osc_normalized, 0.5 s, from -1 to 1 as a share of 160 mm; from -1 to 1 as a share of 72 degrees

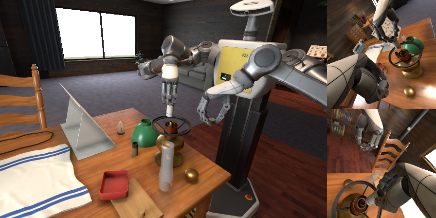R 553 -13 1062, 1 -1 -100, 67 74 0, 20, tips 16 34 133, 25 69 135, 6 70 135, -11 65 132. L 538 191 1059, 0 0 -100, -66 75 0, 19, tips 16 -33 134, 25 -68 135, 7 -68 136, -11 -63 132. Base. Camera 1005 504 1317, -57 -72 -40, -79 61 5

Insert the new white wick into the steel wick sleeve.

[-0.041, 0.016, -0.119, 0.005, 0.003, 0.013, 0.91, 0.000, -0.001, -0.006, 0.000, 0.000, 0.000, 0.000, 0.000, 0.000, 0.000, 0.000, 0.000, 0.000, 0.000, 0.000, 0.000, 0.000, 0.000, 0.93, 0.000, 0.000, 0.000, 0.000, 0.000, 0.000, 0.000, 0.000, 0.000, 0.000, 0.000, 0.000, 0.000, 0.000, 0.000]
